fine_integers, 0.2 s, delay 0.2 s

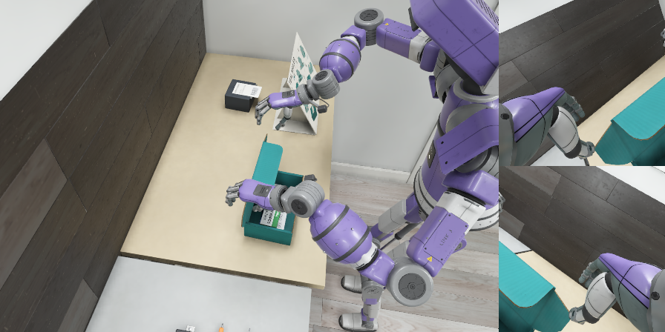R 527 -99 261, 34 11 -93, 93 12 35, 50, tips 15 14 124, 21 80 125, 4 79 125, -13 80 122. L 548 226 261, 33 -15 -93, -91 22 -35, 50, tips 15 -14 124, 21 -79 125, 4 -79 125, -13 -80 122. Base. Camera 443 848 1147, 10 -64 -76, -99 -17 1
52743,-9891,26064,19199,22031,4633,5042,1530,1419,12440,2109,8009,12549,362,7913,12495,-1287,7966,12183,54786,22617,26124,-18036,23170,-4873,5026,1520,-1410,12384,2068,-7932,12521,430,-7939,12518,-1285,-8028,12193,0,0,0

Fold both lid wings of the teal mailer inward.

56583,-13464,21764,18087,20229,6031,5086,1538,1396,12442,2110,7984,12548,365,7927,12490,-1285,8024,12186,59396,25261,21898,-16772,21594,-6454,5047,1526,-1388,12384,2065,-7947,12522,433,-7943,12515,-1283,-8044,12196,-9,1,0
